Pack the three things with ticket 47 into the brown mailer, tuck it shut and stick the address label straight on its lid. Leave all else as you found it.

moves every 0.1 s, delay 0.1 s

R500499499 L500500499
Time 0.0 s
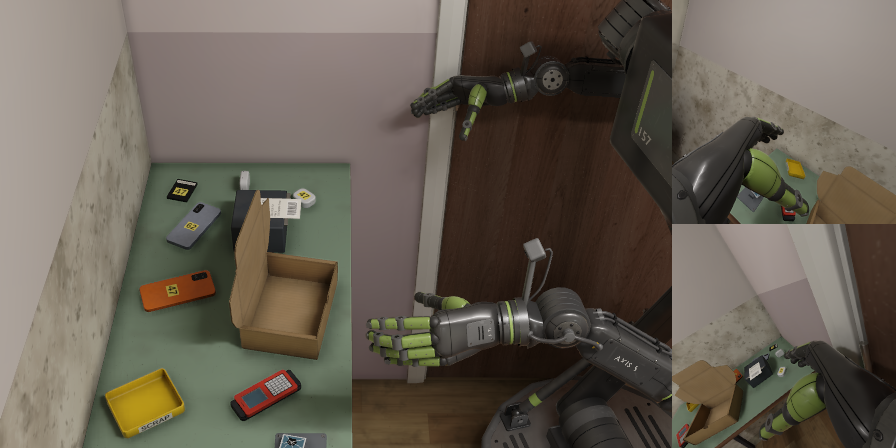C544 R549759591435541436429495570096t515488623i521606624m504606625r487607622l472604602e674744598 L522742457422534552561530573096t515512623i521394624m504394625r487393622l472396602e641771441

L500497498
L500494495499501498500
L500489489497503496500
L501487482495505494500
L501484475492507491500
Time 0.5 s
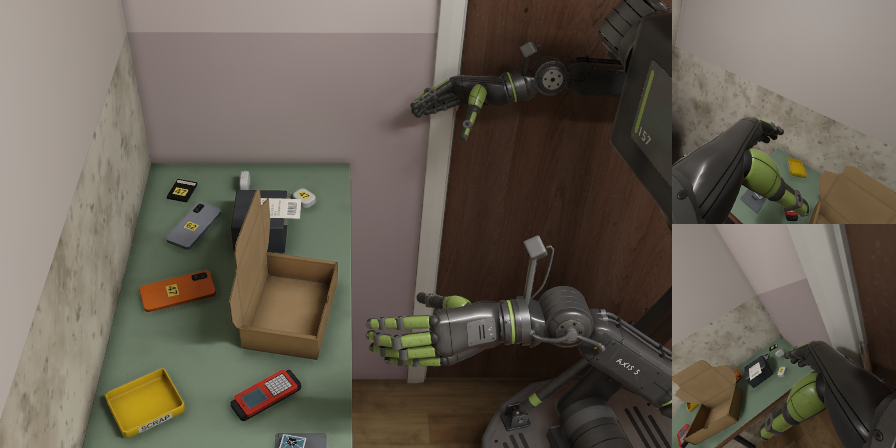C544 R549759591435540436429495570096t515488623i521606624m504606625r487607622l472604602e674744598 L522739454425539553565529570096t515512623i521394624m504394625r487393622l472396602e639770435

L502483470490509489500
L503485464489510489500
L504489460488510489500
L506492457488511489500
L509495455489511489500
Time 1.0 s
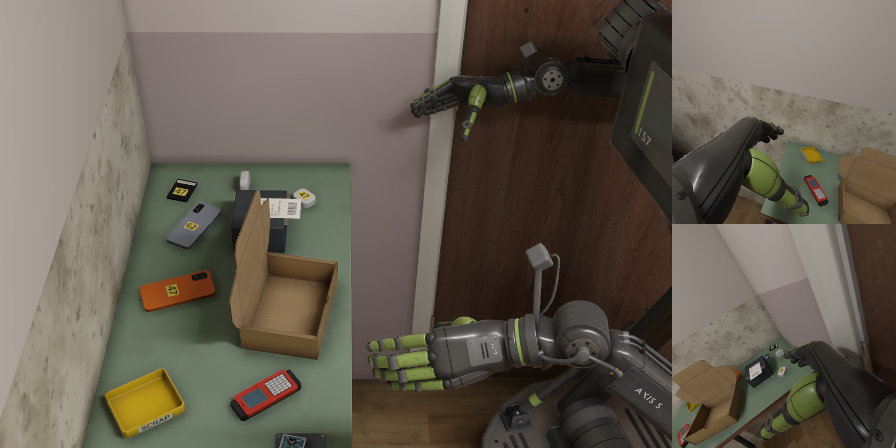C544 R548759591435541436429495570096t515488623i521606624m504606625r487607622l472604602e674744598 L524733436444563554581527552096t515512623i521394624m504394625r487393622l472396602e634751405

L512497452489511490500
L514498451489511490500
L514498456490510491500
L513498463491509493500
L509498473494507495500
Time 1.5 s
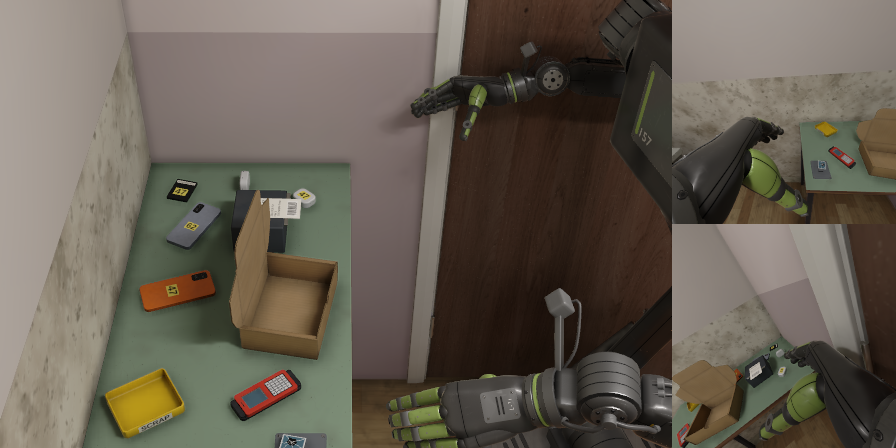C544 R549759591435541436429495570096t515488623i521606624m504606625r487607622l472604602e674744598 L532733410467581548593520531096t515512623i521394624m504394625r487393622l472396602e641729388

L505497483496505496500
L502497492
hold
hold
R500500501
hold
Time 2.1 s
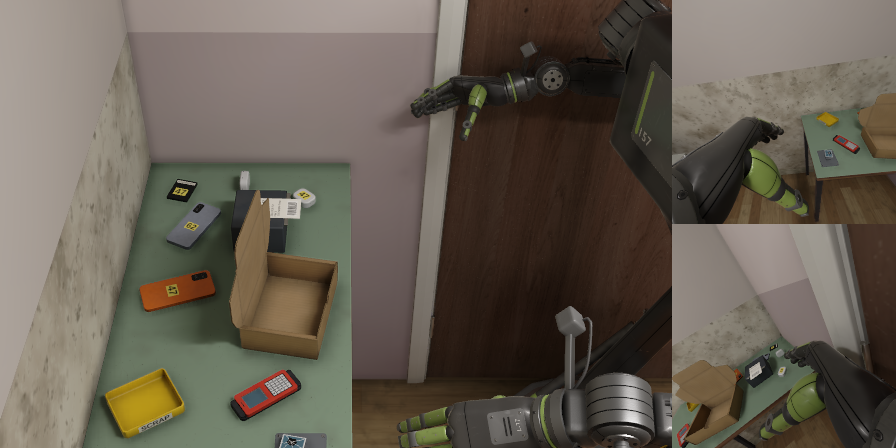C544 R549759591435541436429495570096t515488623i521606624m504606625r487607622l472604602e674744598 L534732404473585545595517524096t515512623i521394624m504394625r487393622l472396602e641724386

hold
hold
L500499502499500500500
hold
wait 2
B504501499
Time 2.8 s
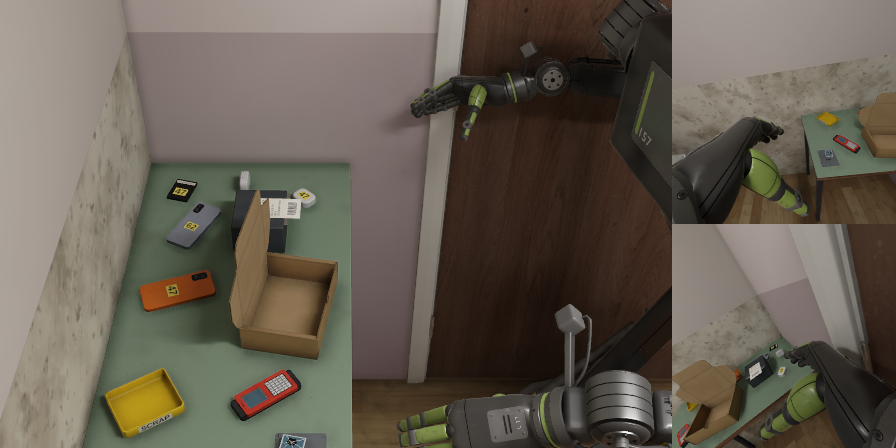C544 R549759591435541436429495570096t515488623i521606624m504606625r487607622l472604602e674744598 L534732404473585545595517524096t515512623i521394624m504394625r487393622l472396602e641724386

B513505496
B525511493
L495503497 B537516490
B547519487
B554521485
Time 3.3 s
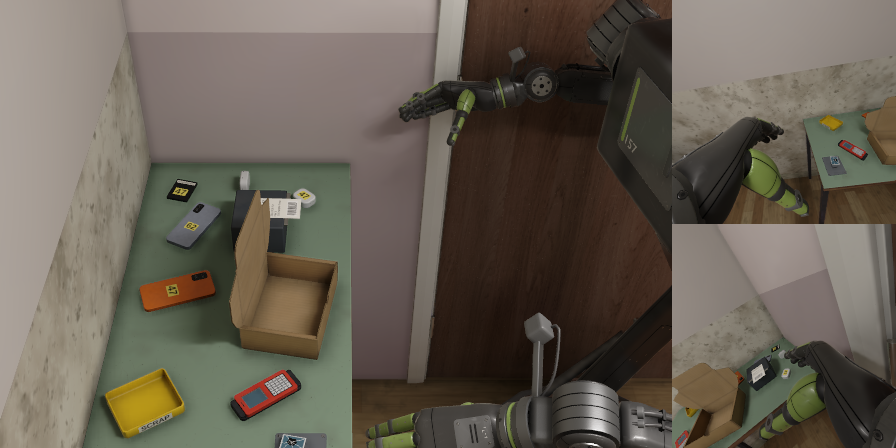C544 R540759586433540438430494571096t515488623i521606624m504606625r487607622l472604602e667745591 L522732399474585545596518522096t515512623i521394624m504394625r487393622l472396602e630725380

B557523484
B557523484
B554522485
B549519486
B541516488
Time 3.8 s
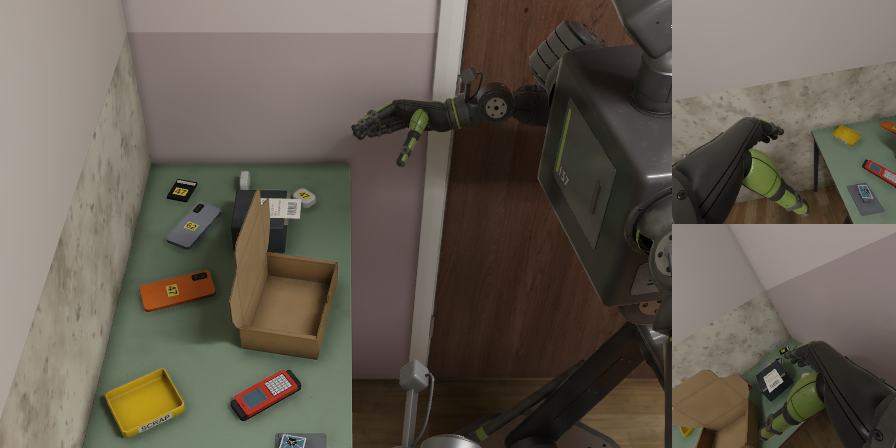C544 R517759572430541442435495575096t515488623i521606624m504606625r487607622l472604602e645744571 L487733387477585547597517516096t515512623i521394624m504394625r487393622l472396602e596724362

B531512491
B518508495
B506503497
B500500493
B500500483
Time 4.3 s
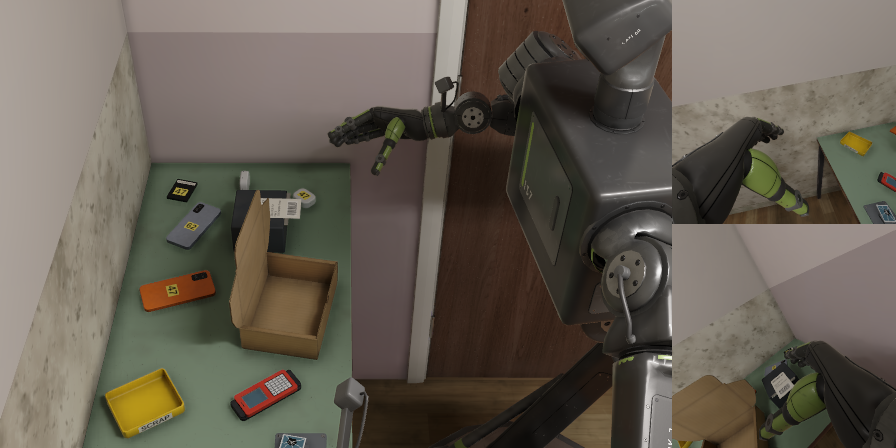C544 R509759568428541444437495577096t515488623i521606624m504606625r487607622l472604602e635743562 L474733384478585548598517514096t515512623i521394624m504394625r487393622l472396602e579724354

B501502472
B502503461
B504504451
B504504442
B504504435
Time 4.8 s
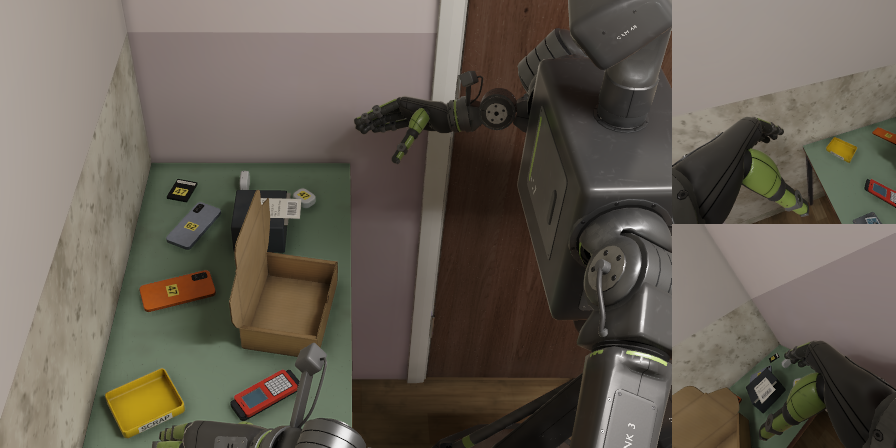C544 R521759578421541454448495585096t515488623i521606624m504606625r487607622l472604602e643744556 L462732400485585550598517500096t515512623i521394624m504394625r487393622l472396602e564724356

B504504430
B505505426
B505505422
B504505420
B504505420
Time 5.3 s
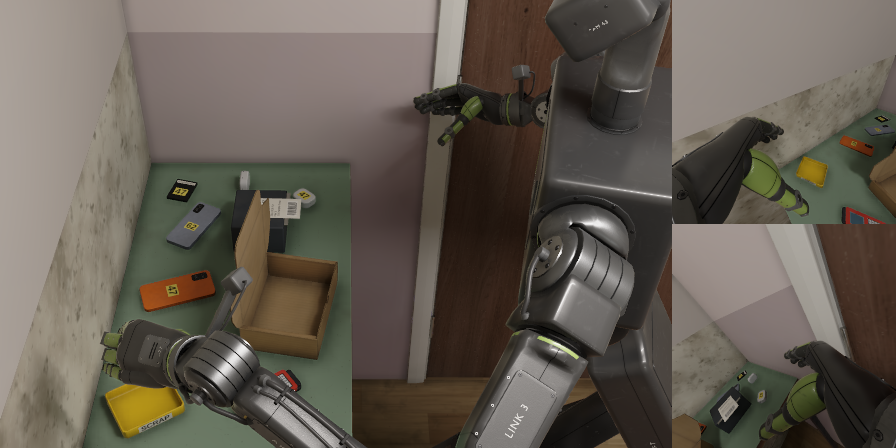C544 R548759592411541477473495596096t515488623i521606624m504606625r487607622l472604602e658744539 L442732437499585552595517473096t515512623i521394624m504394625r487393622l472396602e529724367

B505505422
B505504425
B504504430
B504504436
B503504444
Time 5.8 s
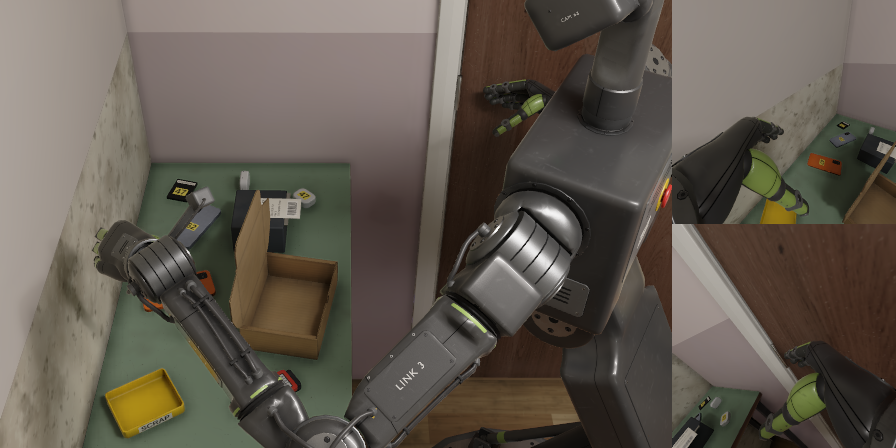C544 R578759599409541503501495600096t515488623i521606624m504606625r487607622l472604602e670744516 L433732480514585550584517448096t515512623i521394624m504394625r487393622l472396602e497724388

B503503453
B502502462
B501501472
B501501483
hold
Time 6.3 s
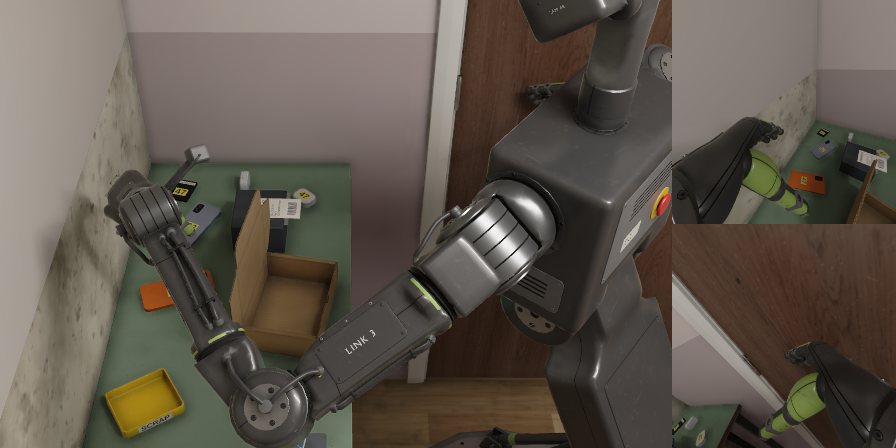C544 R595759599410541516515495599096t515488623i521606624m504606625r487607622l472604602e673744502 L434732502521585548575517436096t515512623i521394624m504394625r487393622l472396602e482724404

hold
hold
hold
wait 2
R500503501e500503500 L500502501e500503500
R500508500e500508500 L500507501e500508500
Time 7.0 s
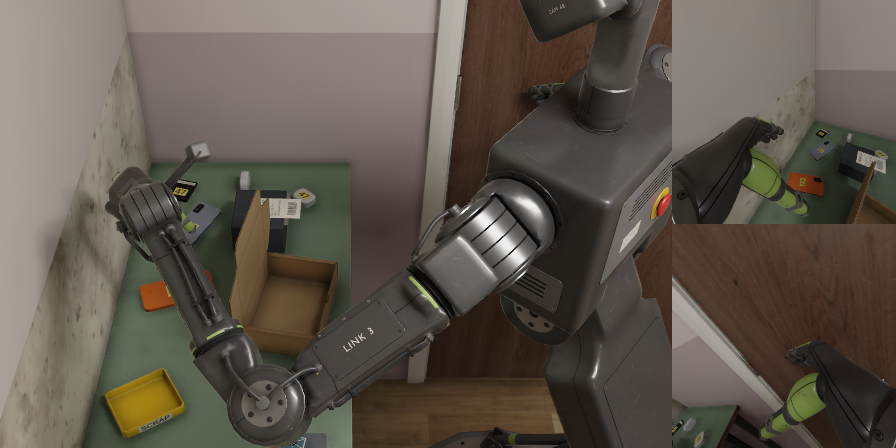C544 R595759599410541517516495599096t515488623i521606624m504606625r487607622l472604602e673744501 L434732503521585548575517436096t515512623i521394624m504394625r487393622l472396602e481724405

R501513500e500514500 L501513500e500514500
R501517500e500518500 L501517500e500518500
R501521500e500520500 L501521500e500521500
R500526501e501521501 L501525501e501523499
R500525501e501521501 L500524501e501523499
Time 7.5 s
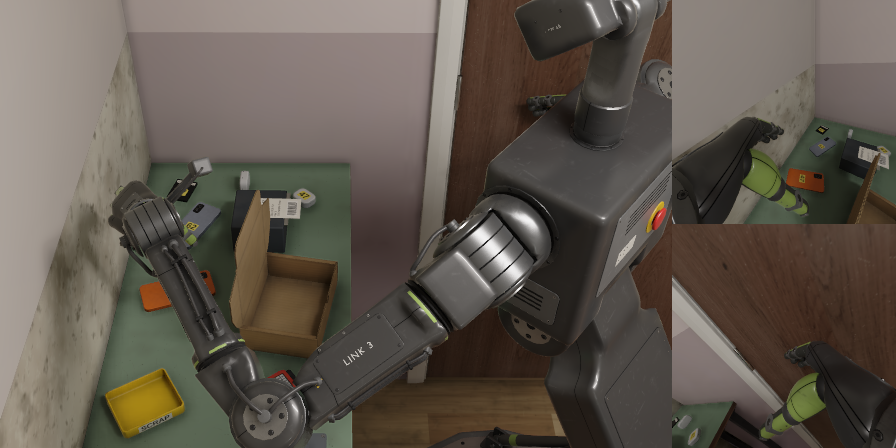C544 R595768599410541517516494599096t515488623i521606624m504606625r487607622l472604602e673752501 L434741503521585548575517436096t515512623i521394624m504394625r487393622l472396602e481732405

R500522501e500521500 L500521501e500522500
R501520500e500521499 L500520501e500521500
R501520500e500521499 L501520500e500521500
R500521501e500521500 L500521500e500521500
R500520501e500521500 L500519501e500520500
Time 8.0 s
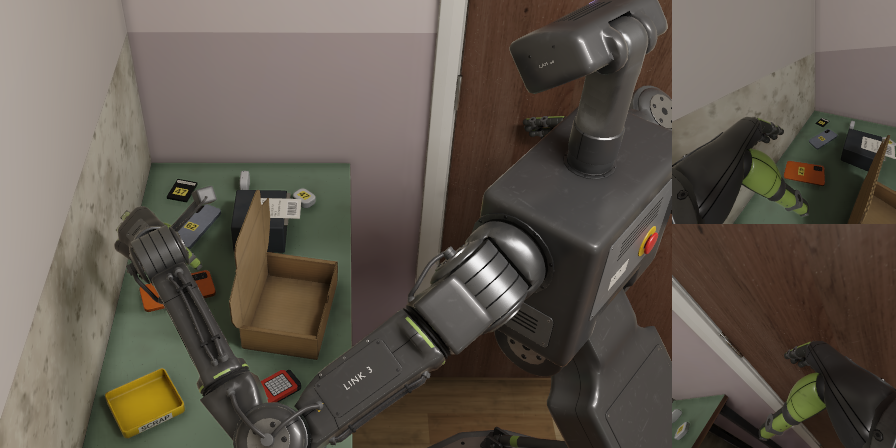C544 R595780599410541517516495599096t515488623i521606624m504606625r487607622l472604602e673763501 L434753503521585548575517436096t515512623i521394624m504394625r487393622l472396602e481744405

R500521501e500521500 L500520501e500521500
R500521501e500521500 L500521501e500521500
R500520501e500521500 L500520501e500521500
R500520501e500521500 L500520501e500521500
R500520500e500521500 L500520501e500520500
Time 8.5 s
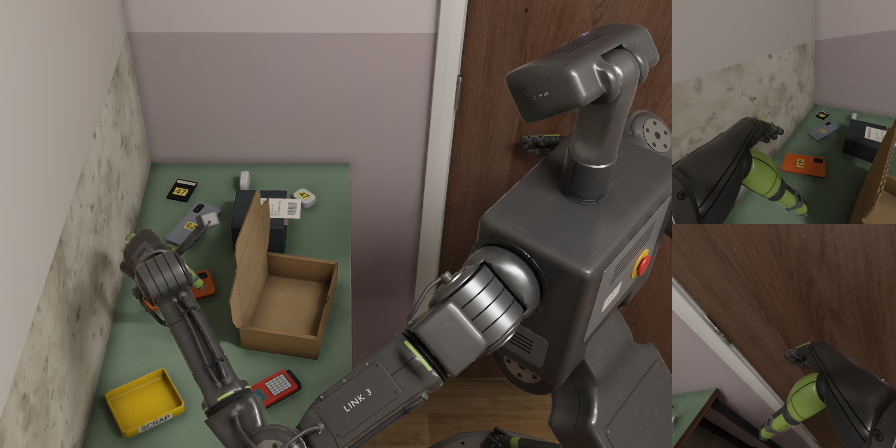C544 R595792599410541517516495599096t515488623i521606624m504606625r487607622l472604602e673774501 L434765503521585548575517436096t515512623i521394624m504394625r487393622l472396602e481755405

R500522500e500521500 L500521501e500521500
R500521501e500522500 L500520501e500521500
R500520501e500522500 L500520501e500521500
R500521501e500522500 L500522501e500522500
R500522501e500522500 L500521501e500522500
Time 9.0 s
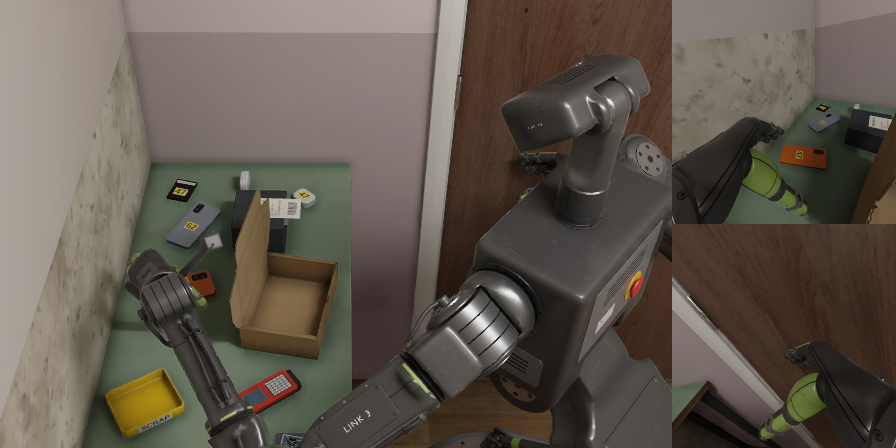C544 R595803599410540517516494599096t515488623i521606624m504606625r487607622l472604602e673786501 L434776503521585548575517436096t515512623i521394624m504394625r487393622l472396602e481767405

R500520501e499522500 L500519501e500521500
R500516501e499521499 L500516501e499520501
R500512501e499518499 L499512501e499516501
R499507500e500510500 L499506501e499508500
R499502501e500503500 Le500502500
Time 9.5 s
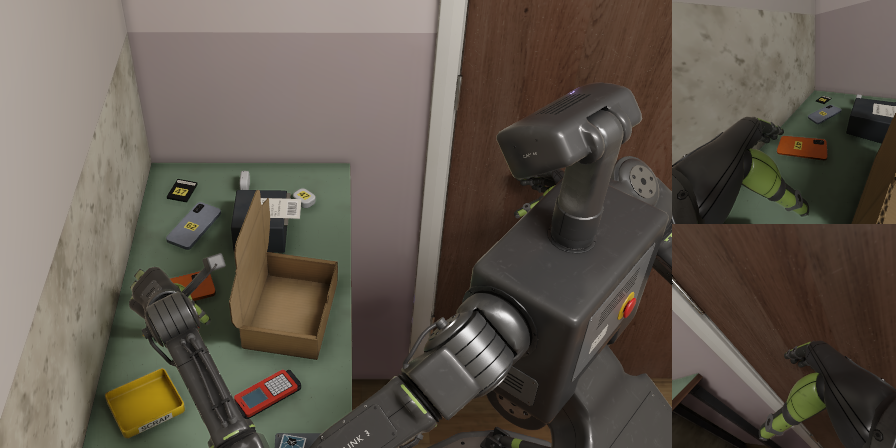C544 R595813599410541517516495599096t515488623i521606624m504606625r487607622l472604602e673797501 L434785503521585548575517436096t515512623i521394624m504394625r487393622l472396602e481777405

hold
L500501501
hold
hold
Lm500501500
Li498500500m500515500r500508501l500501501
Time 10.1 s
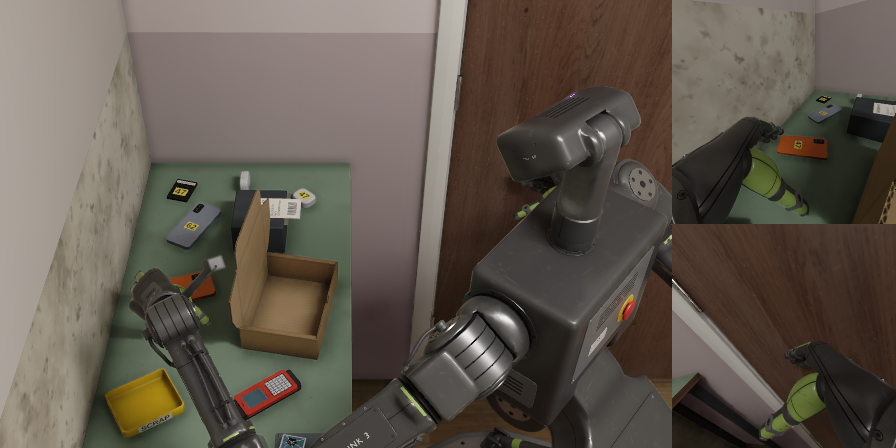C544 R595813599410541517516494599096t515488623i521606624m504606625r487607622l472604602e673798501 L434786503521585548575517436096t515512623i521394624m504394625r487393622l472396602e481778405

Li496500500m500547485r500538496l502520507
Li495500500m501555465r502563471l505552498
Lm502542453r502554450l507562471
Li498500500m502518464r502527451l505541452
Lr501505473l502514464
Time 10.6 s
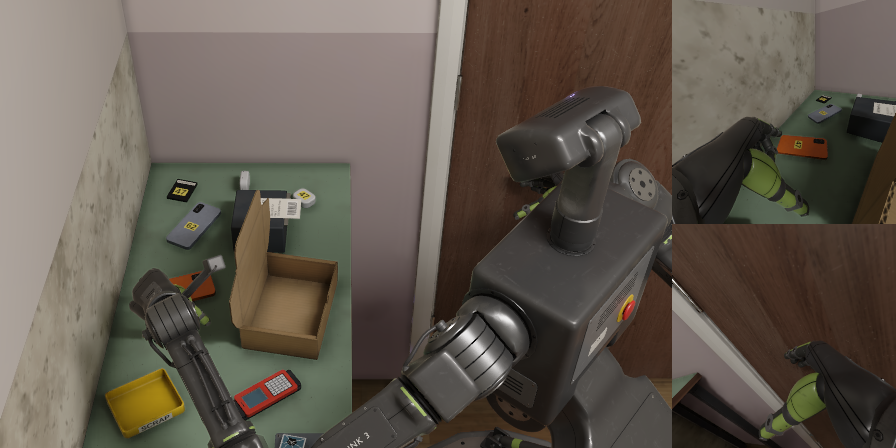C544 R595813599410541517516494599096t515488623i521606624m504606625r487607622l472604602e673798501 L434786503521585548575517436072t515512623i516396624m505454585r489459584l478457589e481778405

Ll500499485
Lr500499497l501500497
Rm500499500 Ll501500498
Ri498500500m500485500r500492501l500499501
Ri496500500m500453485r500462496l502480507 Ll500500498
Ri495500500m501445465r502437471l505448498 Ll500500498
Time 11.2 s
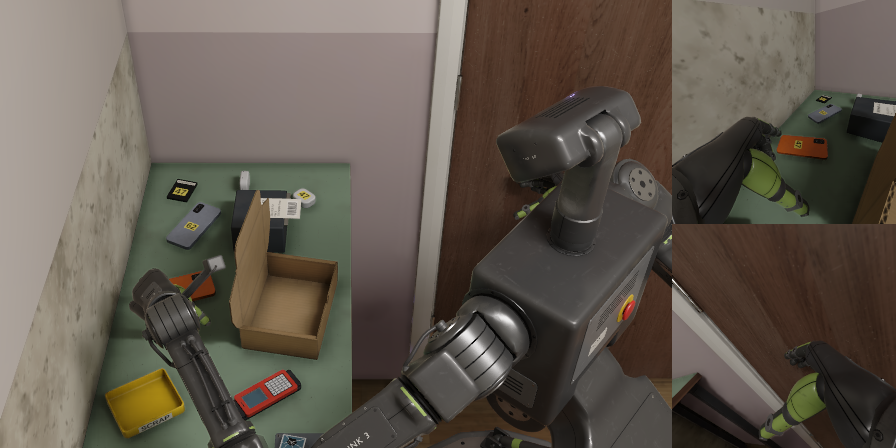C544 R595813599410541517516494599096t515488623i520606624m504597625r487601622l472603603e673798501 L434786503521585548575517436072t515512623i516394624m506457575r490460566l479461562e481778405

Rm502458453r502447450l507438471
Ri498500500m502482464r502474451l505459452 Ll500500499
Rr501495473l502486462
Rl500500482
hold
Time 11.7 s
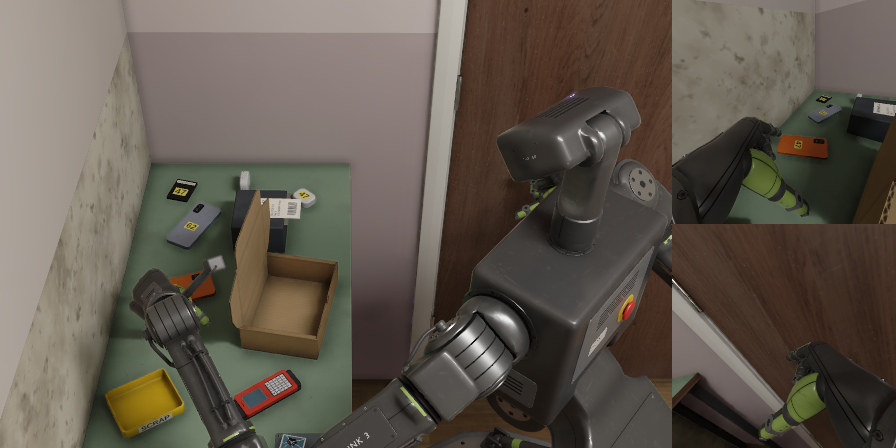C544 R595813599410541517516494599072t515488623i516605624m506543575r490540568l478538563e673798501 L434786503521585548575517436072t515512623i516394624m506457575r490459566l478461560e481778405

R498499500500499500500t500511501i500489501r500500498 L500498502500501500500t500490501i500510501
R494497499500498500500 L500495504499502500500t500489503i500510503m500500499r500500499l501500499
R486495498500496500500t500514501i500487501 L500492510498504501500t500494501i500505501r501500500
R476493496501492500500t500511500 L500491516497508502500t500487502i500513502m500500499r500500499
R466492494501489500500t500506500i500494500 L500494526495511503500t501471500i501530500m500500497r500500497l500500498
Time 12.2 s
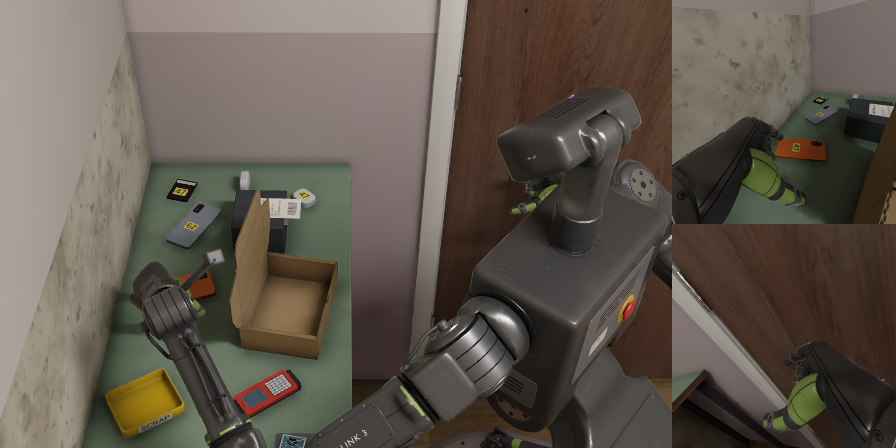C544 R591811598409540513511494599052t515501624i516592625m506543575r490540566l478539560e673799502 L434784505522586545571517432058t515503625i515404626m506457574r490460566l479461559e479778408

R458490492501486500500t500504500i500496500l501501499 L499500538494514503500t500498500i500503500m500499500r500500501l500499500
R452490491501484500500t501517499i501482499m500500497r500501498l501501498 L498508542492516503500t501487499i501512499m500500499r500500499l500499499
R450490490502483500500t500507500i500494500m500500499r500501500l500500499 L496514537491516502500t499517498i499481498m500500502r500500502l500500501
R449489490502483499500t499498500i499503500 L495519530491516502500
R449488491502484498500t499491500m500500501r500500501l500500501 L495522524491516502500
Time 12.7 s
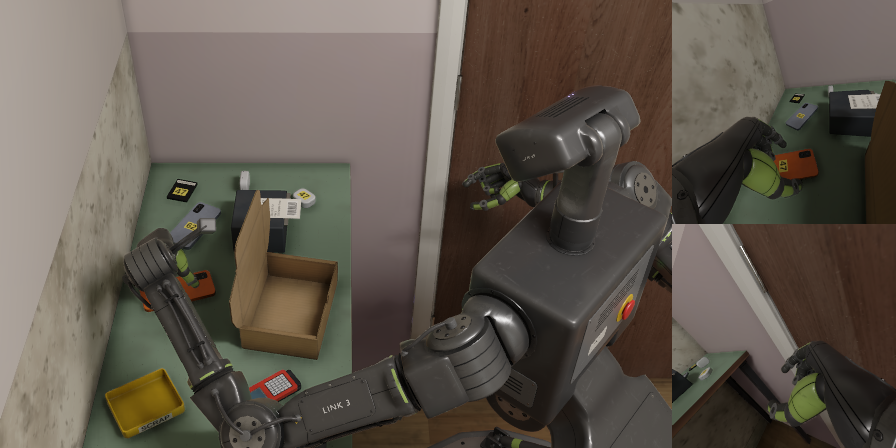C544 R567806592409541489484491598031t516515624i516579625m506543573r490540565l479539559e669807519 L433787523528592526549509414042t515492626i516414627m506457573r490460565l479461559e471777431

R449487492502486497500m500500501 L495525518492513502500t500506499
R449486492502488495500 L494528513494509502500
R449484493503490494500 L494526507497506501500
R448483495504492492500 L496519502499503501500
R448482497504494491500 L498510499
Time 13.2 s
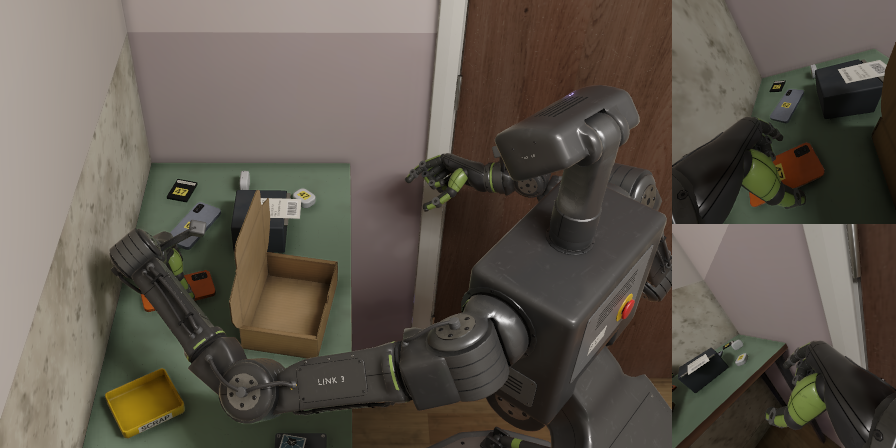C544 R539799587418549471461489591043t515507624i515587625m506543574r490540566l479539560e651817545 L430801530530595510532500405057t515502624i515404625m506457574r490460566l478461559e470776448

R449481499505495490500
R449482499505495489500
R448484499505494488500
R446486500505493488500
R446490500504491488500
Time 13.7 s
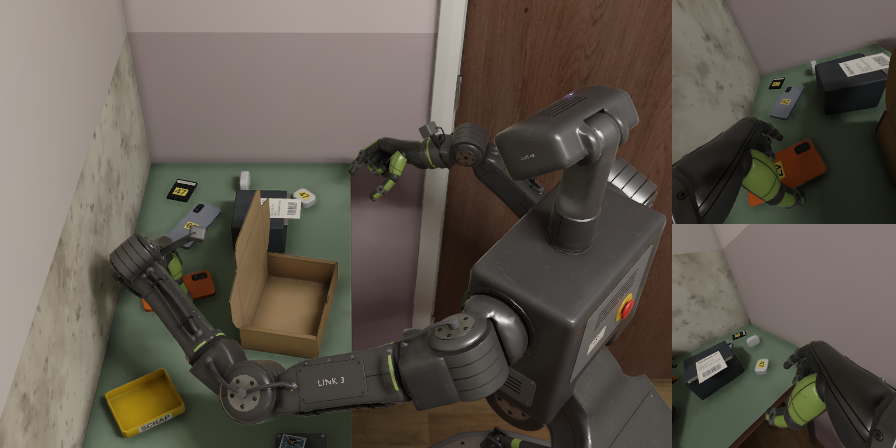C544 R511792587434568468449491586043t515507624i515587625m506543574r490540566l479539560e617814569 L430803530529595510532500405057t515502624i515404625m506457574r490460566l478461559e471776448

R446495499504489489500
R447499500504488489500
R455506501503489491500
R467514503502491493500
R481517504501494496500
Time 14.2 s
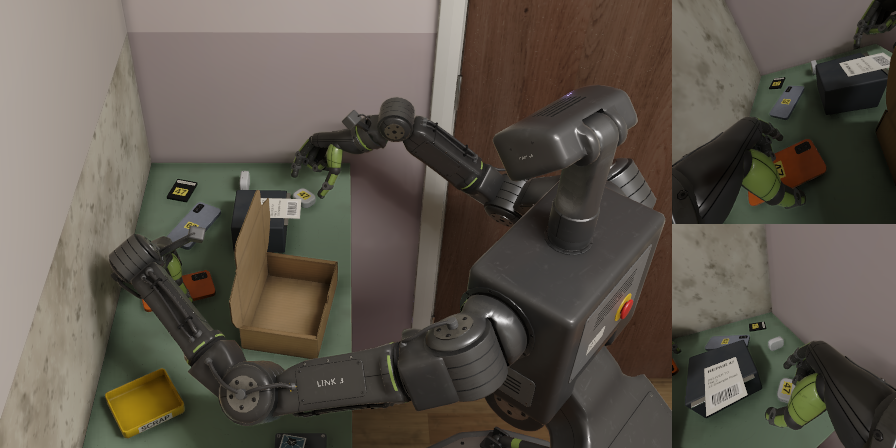C544 R485793587457582462433499574043t515507624i515587625m506543574r490540566l479539560e587800578 L430803529529595510532500405057t515502624i515404625m506457574r490460566l478461559e471777448

R493513503500497499500
R500508502
hold
hold
R501499500500500500500
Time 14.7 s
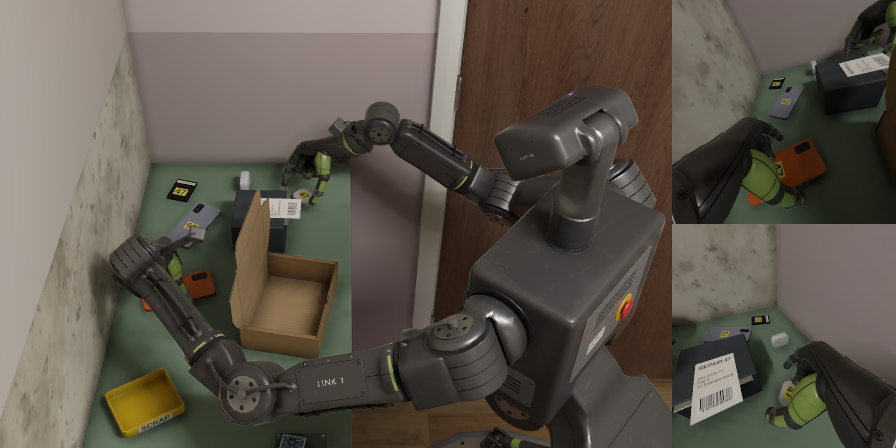C544 R482799589460583461430500571043t515507624i515587625m506543574r490540566l479539560e584798578 L430803529529595510532500405057t515502624i515404625m506457574r490460566l478461559e471777448

hold
hold
hold
R502497500 L502497500
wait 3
L498503501
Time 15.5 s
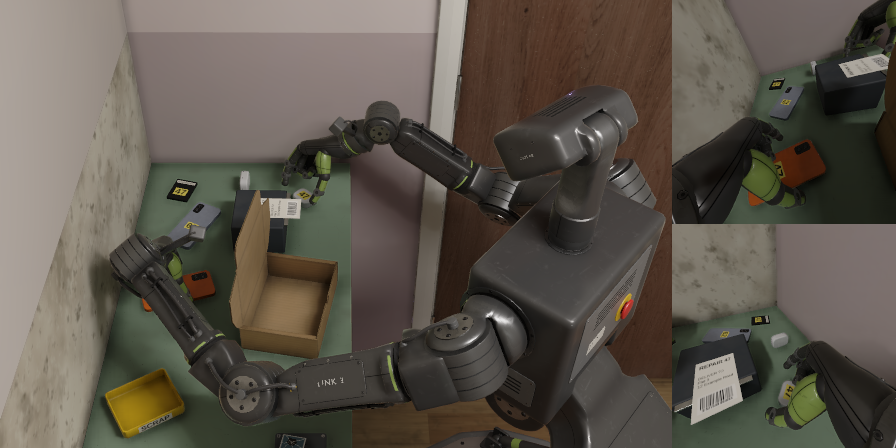C544 R482798589461583461430500571043t515507624i515587625m506543574r490540566l479539560e584798578 L430802529529595510532500405057t515502624i515404625m506457574r490460566l478461559e471776448

L495507502
L495510502
L497511501500499500500
L499512500
L499512499
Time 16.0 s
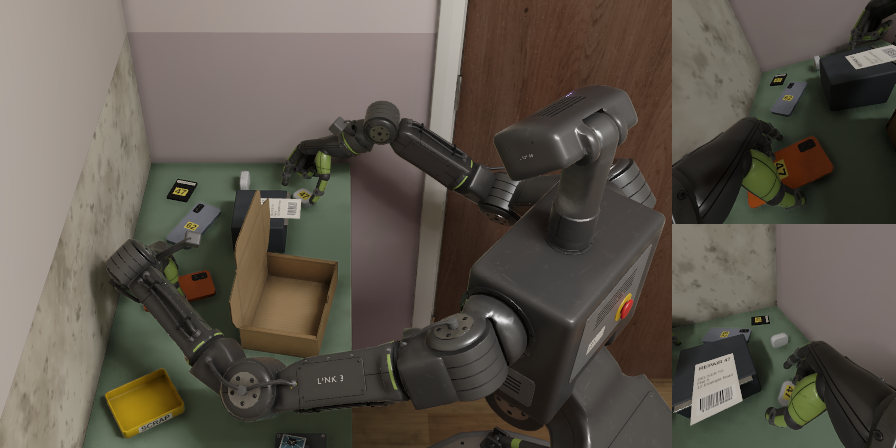C544 R482798589461583461430500571043t515507624i515587625m506543574r490540566l479539560e584798578 L427806530529595510532500405058t516503624i515404625m506457574r490460566l478461559e471777450

L500516498
L500519498
Lt497498501
Lt496497501
Lt495496501
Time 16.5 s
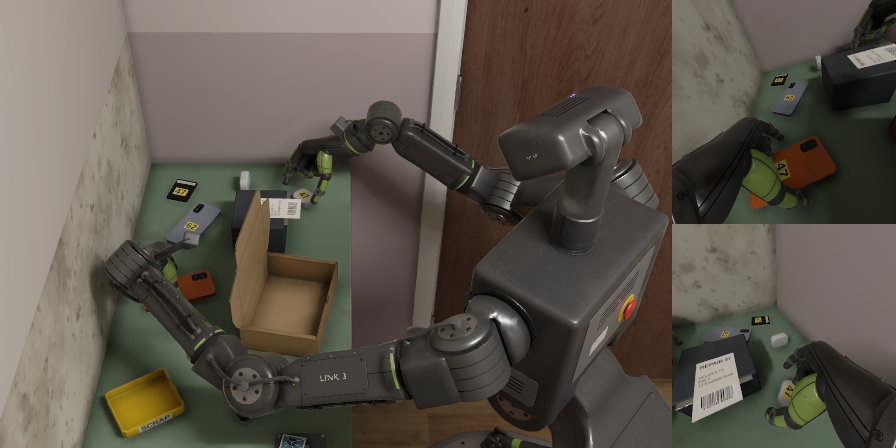C544 R483798589460583461430500571043t515507624i515587625m506543574r490540566l479539560e584798578 L427807531529595511532501405059t518504624i516405626m506457574r490460566l478461559e471776451

Li498498499
L502518497t494495500
L502510497i497498500
L501503497t493495500i497498500
L500501498
Lt494496500
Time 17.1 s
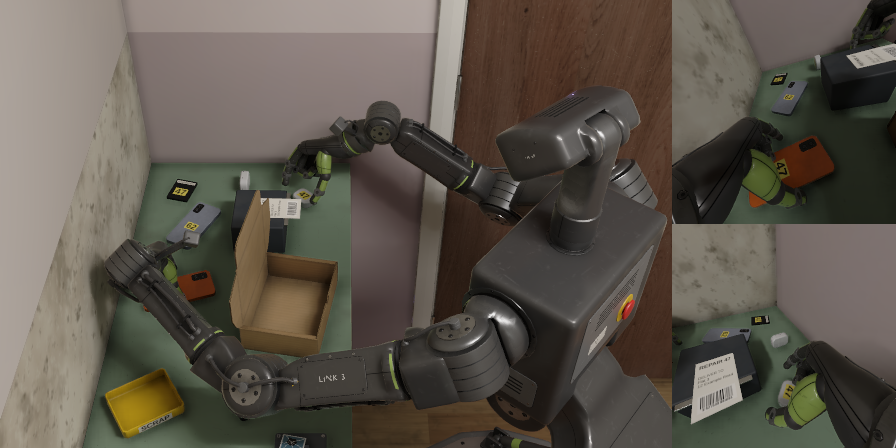C544 R482798589460583461430500571043t515507624i515587625m506543574r490540566l479539560e584798578 L427806530529595510532500405058t516502624i514403625m506457574r490460566l478461559e471776451

hold
hold
L501498499t495497500i501500500
L501495499i501501500
L500495498t497499500i501501500
L499495496501501500500t502502500i501501500
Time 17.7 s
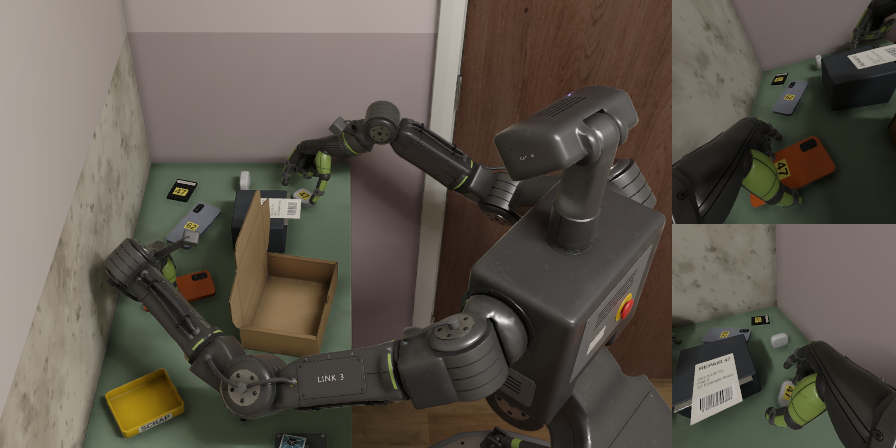C544 R482799589461583461430500571043t515507624i515587625m506543574r490540566l479539560e584798578 L427806530529595510533500405055t511499624i514403625m506457574r490460566l478461559e471776451

L498498496t504503500i501500500
L498500497t504503500
L499503498
L500504499
L501503500t501500500
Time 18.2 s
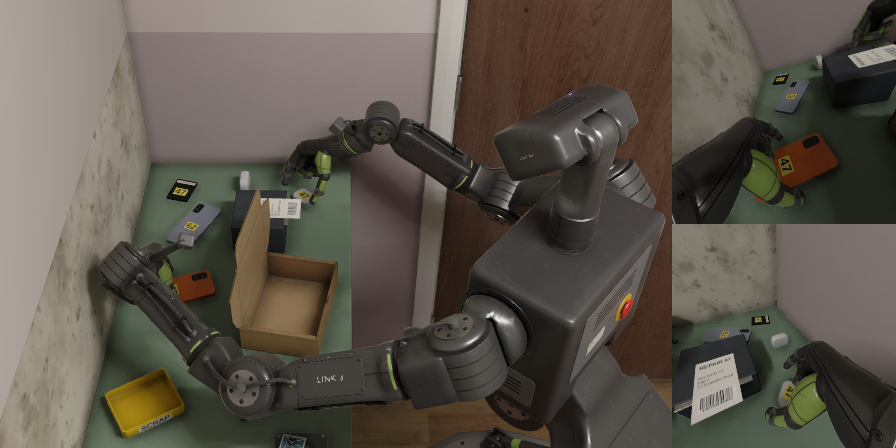C544 R482798589461583461430500571043t515507624i515587625m506543574r490540566l479539560e584798578 L425806529530595510532500405057t514502624i515404625m506457574r490460566l478461559e471776450

hold
hold
Lt501495500i500506500
Lt500495500
Lt500494500i500506500
Lt500493500i500506500
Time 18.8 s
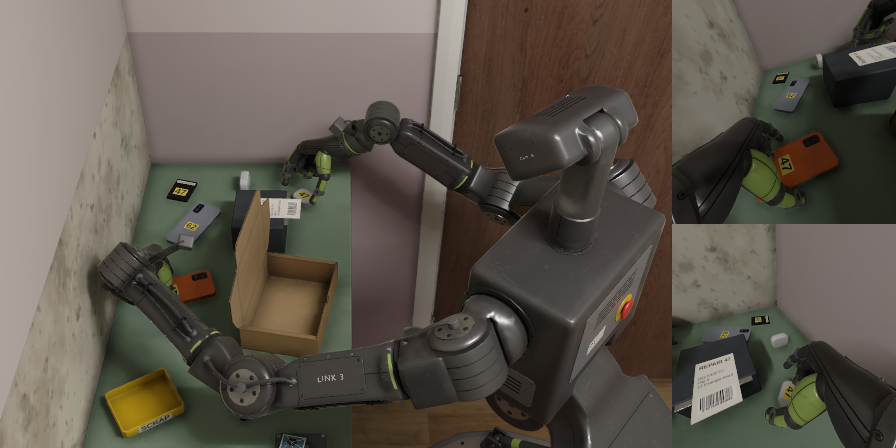C544 R482798589461583461430500571043t515507624i515587625m506543574r490540566l479539560e584798578 L425806529530595510532500405054t515501624i515408625m506457574r490460566l478461559e471776451

Li500506500
Lt500493500i500506500
Lt499493500i499506500
Lt499493500i500506500
Lt499493500i500506500
Lt499493500i500506500
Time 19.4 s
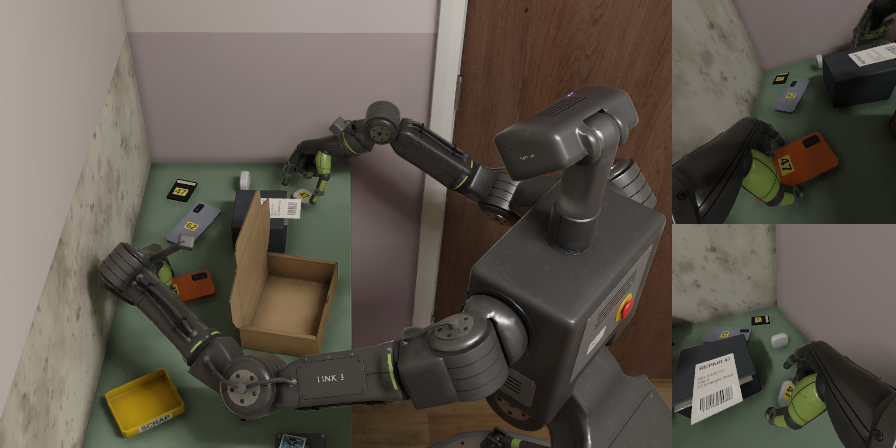C544 R482798589461583461430500571043t515507624i515587625m506543574r490540566l479539560e584798578 L425806529530595510532501405044t516495624i515416625m506457574r490460566l478461559e471776450

Li500506500
Lt499494501i500505500
Lt500486500i501512499m500500498r500500498l501500498
Lt501478499i502519498m500500497r500500497
Lt500477498i502520497m500500497l501499497
Lt500476498i502520497m500500497r500500497
Lm500500497r500500497l501500498
Lm500500497l500500498
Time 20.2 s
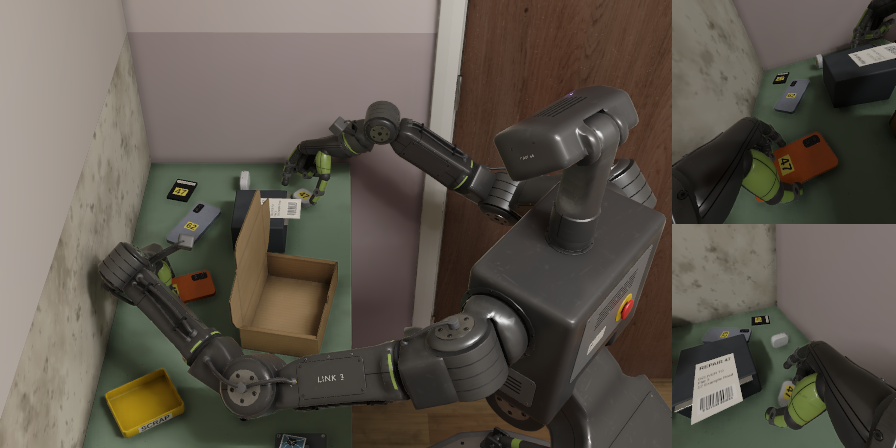C544 R482798589461583461430500571043t515507624i515587625m506543574r490540566l479539560e584798578 L425806529530595510532500405039t516493624i515420625m506457571r490460563l479460556e471776451

Lm500500497r500500497l500500498
L502502500
L502498500m500500497r500499497l500499498
L503492500
L505481499501499501500m500500497r500499498l500499498
